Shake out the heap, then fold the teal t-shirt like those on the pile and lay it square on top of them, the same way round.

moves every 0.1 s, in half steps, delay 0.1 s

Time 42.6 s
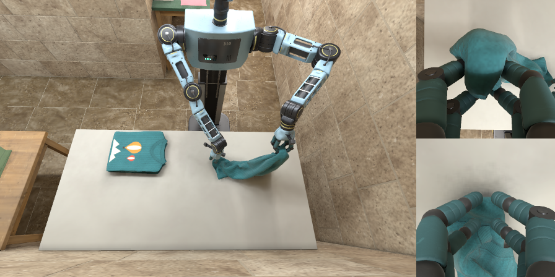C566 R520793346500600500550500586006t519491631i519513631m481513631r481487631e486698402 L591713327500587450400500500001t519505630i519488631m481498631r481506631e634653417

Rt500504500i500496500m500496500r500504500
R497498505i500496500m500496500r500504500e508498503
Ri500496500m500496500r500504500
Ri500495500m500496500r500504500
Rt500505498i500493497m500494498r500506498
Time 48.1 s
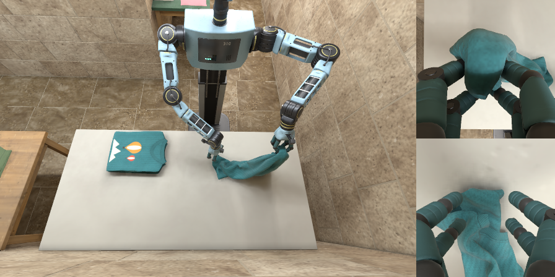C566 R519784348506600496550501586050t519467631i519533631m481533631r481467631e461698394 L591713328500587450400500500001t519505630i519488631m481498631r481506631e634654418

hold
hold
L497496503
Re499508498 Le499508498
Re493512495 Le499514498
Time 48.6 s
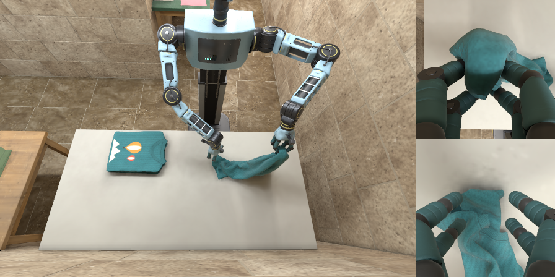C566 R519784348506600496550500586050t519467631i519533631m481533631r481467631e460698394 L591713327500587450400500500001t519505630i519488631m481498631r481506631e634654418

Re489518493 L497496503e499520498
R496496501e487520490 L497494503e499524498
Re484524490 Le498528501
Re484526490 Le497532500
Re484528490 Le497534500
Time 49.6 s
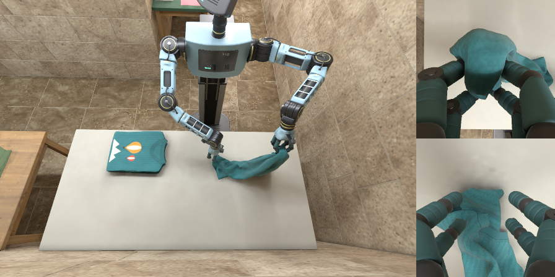C566 R519784348506600496550500586050t519467631i519533631m481533631r481467631e453709391 L591713327500587450400500500001t519505630i519488631m481498631r481506631e634667419

Re489534491 Le493540495
Re489534491 Le493540495
Re491534492 Le492540494
Re492534491 L497498503e492538494
R497500503e493530492 Le492534494
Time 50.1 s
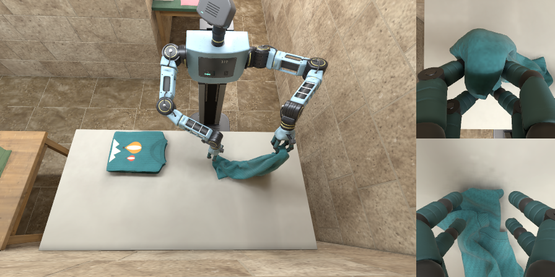C566 R519784348506600496550501586050t519467631i519533631m481533631r481467631e450716389 L591713327500587450400500500001t519505630i519488631m481498631r481506631e633675418

Re496526495 Le492530494
Re499522496 Le495524494
Re500518497 Le495518494
R498502501e500514497 Le495514494
Re500508497 L497500503
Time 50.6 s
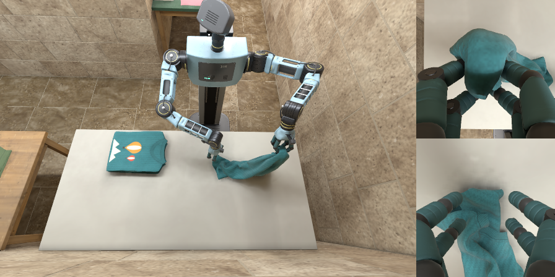C566 R519784348506600496550500586050t519467631i519533631m481533631r481467631e449720388 L591713328500587450400500500001t519505630i519488631m481498631r481506631e632680418

hold
hold
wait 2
R498502501
R501516502501500502500
R506532500504500505500
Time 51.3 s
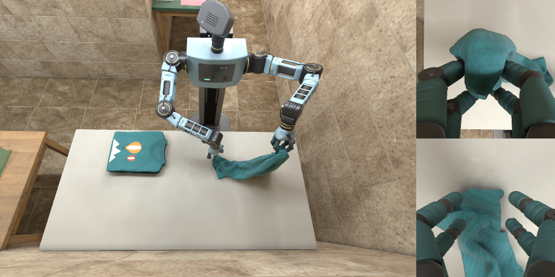C566 R519784348506600496550500586050t519467631i519533631m481533631r481467631e449721388 L591713328500587450400500500001t519505630i519488631m481498631r481506631e632681418

R507544499505500506500
R509548498504500507500
R509550498504500507500
R507546499504500507500
R506534500
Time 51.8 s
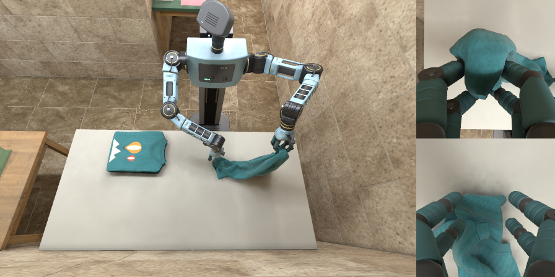C566 R520794347502600500550499586050t519467631i519533631m481533631r481467631e457724388 L591713327500587450400500500001t519505630i519488631m481498631r481506631e632681418

hold
hold
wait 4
R497498503
hold
R496498501
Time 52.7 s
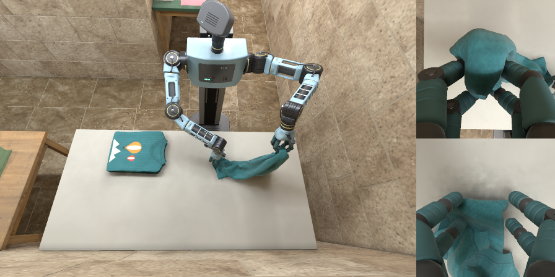C566 R521797347500600500550500586050t519467631i519533631m481533631r481467631e459725389 L591713327500587450400500500001t519505630i519488631m481498631r481506631e632681418

hold
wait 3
R498502504
R498508504
R498512504
R498514501
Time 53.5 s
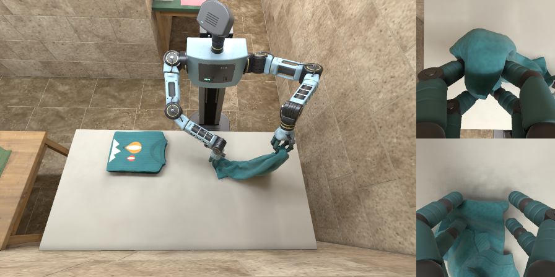C566 R521798347500600500550500586050t519467631i519533631m481533631r481467631e459725389 L591713328500587450400500500001t519505630i519488631m481498631r481506631e632681418

R498514501
R498514501
R498514501
R498514501
R500514503
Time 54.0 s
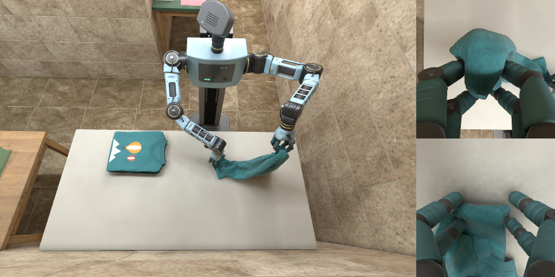C566 R521801347500600500550500586050t519467631i519533631m481533631r481467631e460726390 L591713327500587450400500500001t519505630i519488631m481498631r481506631e632681418

R498514504
R498514504
R497498503
hold
hold
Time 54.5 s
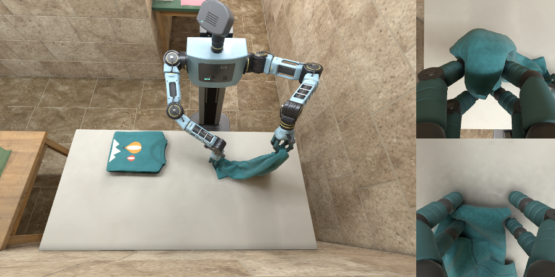C566 R521802347500600500550500586050t519467631i519533631m481533631r481467631e460727390 L591713328500587450400500500001t519505630i519488631m481498631r481506631e632681418

hold
hold
hold
Rt500504500i500496500m500496500r500503501
Rt500505500i500495500m500495500r500505500
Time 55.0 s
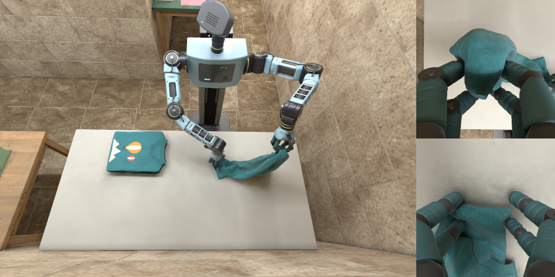C566 R521802347500600500550500586049t519468631i519533631m481532631r481467631e460727390 L591713328500587450400500500001t519505630i519488631m481498631r481506631e632681418

Rt500505500i500495500m500495500
Rt500505500i500495500m500495500r500505500
Rt500505500i500495500m500495500r500505500
Rt500505500i500495500m500494500r500505500
Rt500505500i500495500m500494500r500505500
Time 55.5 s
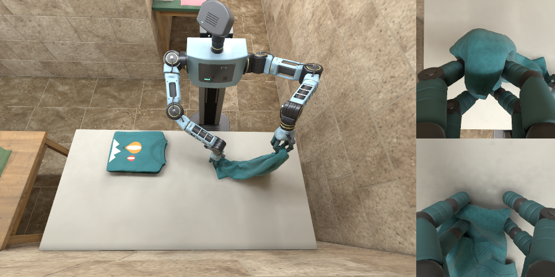C566 R521802347500600500550500586033t519476631i519525631m481525631r481473631e460727390 L591713328500587450400500500001t519505630i519488631m481498631r481506631e632681418

Rt500505500i500495500m500494500r500505500
Rt500505500i500495500m500494500r500505500
Rt500505500i500495500m500494500r500505500
Rt500505500i500495500m500494500r500505500
Rt500505500i500495500m500494500r500505500
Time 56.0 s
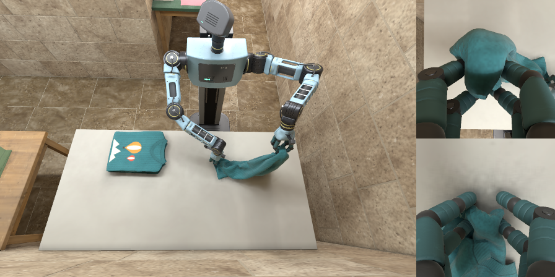C566 R521802347500600500550500586018t519484631i519518631m481516631r481479631e460727390 L591713328500587450400500500001t519505630i519488631m481498631r481506631e632681418

Rt500505500i500495500m500494500r500505500
Rt500505500i500495500m500494500r500505500
Rt500505500i500495500m500494500r500505500
Rt500505500i500495500m500494500r500505500
Rt500505500i500495500m500494500r500505500
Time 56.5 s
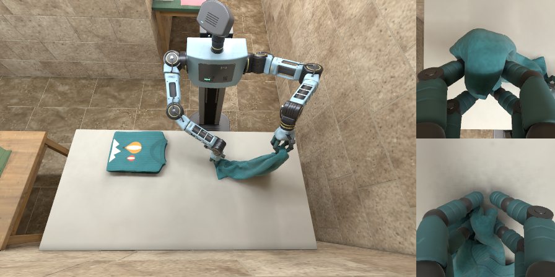C566 R521802347500600500550500586003t519492631i519511631m481509632r481484631e460727390 L591713328500587450400500500001t519505630i519488631m481498631r481506631e632681418

Rt500505500i500495500m500493499r500506500
R498502504t500505500i500495500m500492499r500506500
Rt500506500i500494500r500502500
Rt500505499i500493499m500496498r500502499
Rt500503499m500495498r500504499
